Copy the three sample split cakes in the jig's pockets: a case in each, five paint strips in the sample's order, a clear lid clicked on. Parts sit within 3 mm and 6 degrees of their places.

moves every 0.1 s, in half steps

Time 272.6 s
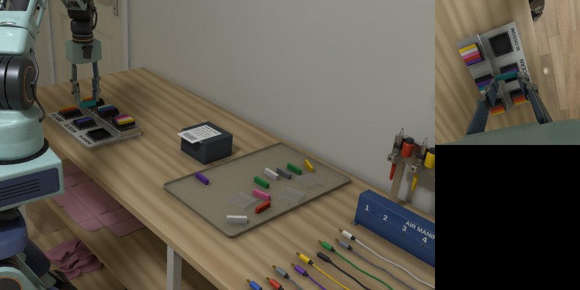C527 R406666648500600499419500441049e400552575

R468552522502490500500
R484542512502492502500
R494528504
R500514500
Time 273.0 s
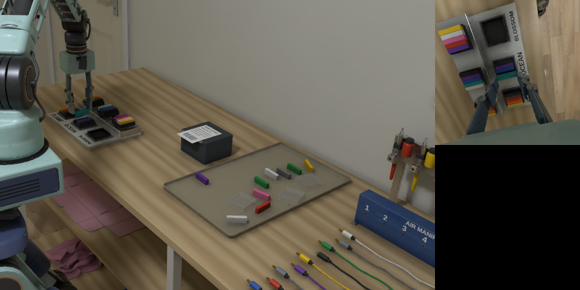C527 R399677653500600500424500435049e399559579

hold
hold
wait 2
R502502500
R502506500500498498500
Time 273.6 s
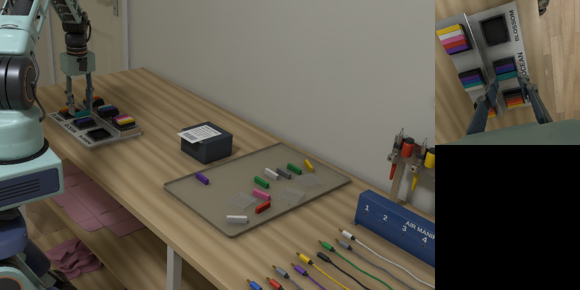C527 R400677653500600500424500435049e399559579

R502512500
R500514500
R500514500
R500514500
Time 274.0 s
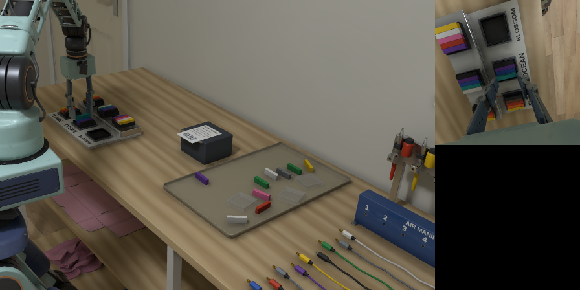C527 R400680653501600500424501435049e398561580

R500514500
R500512500
R500508500
R500506500
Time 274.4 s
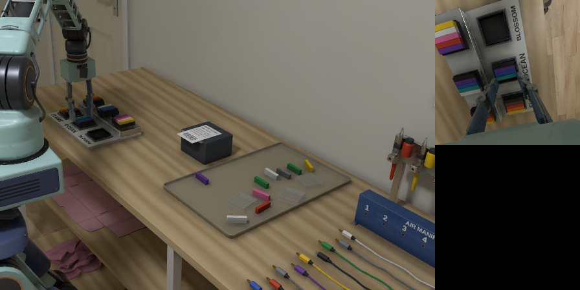C527 R400683653501600500424501435049e398562581

hold
hold
hold
R500500500500500500510
R500500500500500500508
